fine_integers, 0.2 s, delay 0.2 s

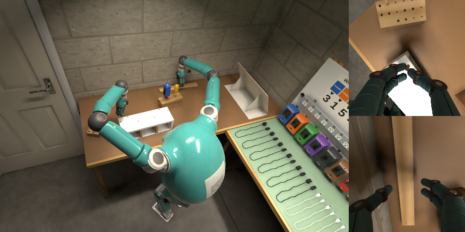R 546 -514 68, 0 -2 -100, -90 44 -1, 60, tips 0 -39 145, 12 37 147, -12 38 147. L 500 112 180, 2 7 -100, 50 -87 -6, 0, tips 0 10 145, 12 -9 147, -12 -7 146. Base. Camera -257 578 1234, 38 -52 -77, -71 -69 12
54582,-51405,6756,16639,-26524,254,5956,0,-3905,14539,1151,3738,14702,-1152,3785,14687,50047,11189,17954,-29707,-7866,-537,15,0,954,14517,1152,-870,14736,-1152,-671,14605,0,0,0

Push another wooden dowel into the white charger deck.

54583,-51388,6744,16639,-26521,249,5954,0,-4012,14540,1152,3703,14698,-1151,3783,14682,47746,6799,17112,-29759,-7893,-387,0,0,751,14428,1151,-512,14591,-1152,-683,14602,5,23,0
